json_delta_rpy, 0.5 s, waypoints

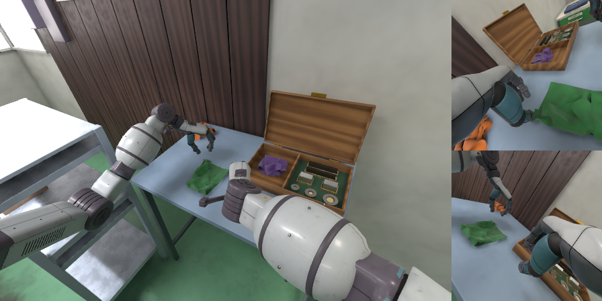R 730 -43 993, 34 17 -93, 84 38 38, 38, tips 22 28 154, 30 87 155, 6 87 155. L 898 245 945, 6 -11 -99, -72 68 -12, 34, tips 21 -30 153, 31 -86 155, 6 -84 154. Base. Camera 289 -304 1554, 65 45 -61, 52 -85 -8

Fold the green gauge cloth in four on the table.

{"right": {"position": {"x": -0.2, "y": 0.3, "z": 0.1}, "grip": 0.33, "thumb": {"thumb_x": -0.1, "thumb_y": 0.1, "thumb_z": 0.0}, "index": {"index_x": 0.0, "index_y": -0.2, "index_z": 0.0}, "middle": {"middle_x": 0.0, "middle_y": 0.1, "middle_z": 0.0}}, "left": {"position": {"x": -13.8, "y": -13.2, "z": -29.5}, "rotation": {"roll": 5.1, "pitch": 2.7, "yaw": 35.0}, "grip": 0.30, "thumb": {"thumb_x": 1.1, "thumb_y": 0.6, "thumb_z": 0.0}, "index": {"index_x": -0.4, "index_y": 0.2, "index_z": -0.3}, "middle": {"middle_x": -0.2, "middle_y": -2.6, "middle_z": 0.2}}}
